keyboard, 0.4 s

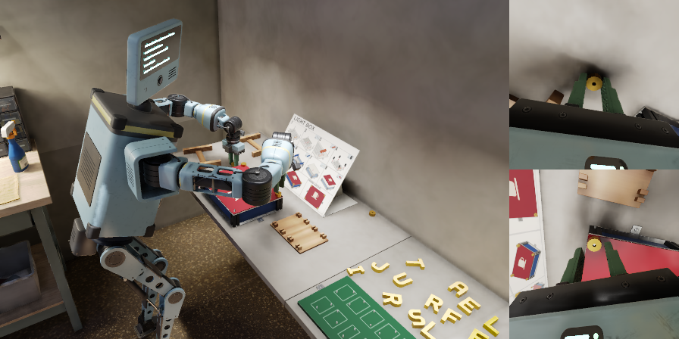R 105 868 1312, -1 100 0, -55 0 -83, 35. L -97 967 1673, 0 100 0, 73 0 -68, 25. Base. Camera 1842, 0 51 86, 100 -1 0

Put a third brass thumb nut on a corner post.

L> a16 r33 s31 q4 x25
